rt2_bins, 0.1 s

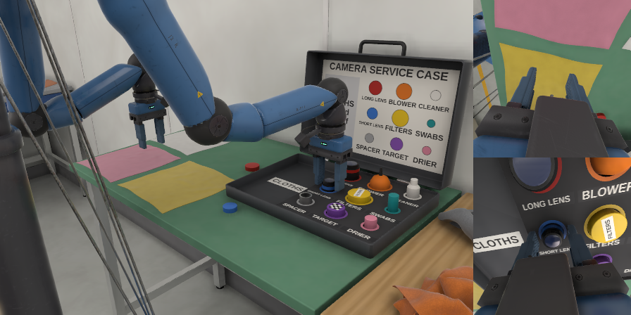R 543 -308 46, 0 0 -100, 1 -100 0, 50. L 336 180 104, 0 0 -100, 100 0 0, 51. Base. Camera -256 -894 498, 61 71 -36, 74 -67 -6

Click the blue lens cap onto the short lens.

0 127 128 136 128 128 128 120 128 128 128 128 128 128 117 128 128 128
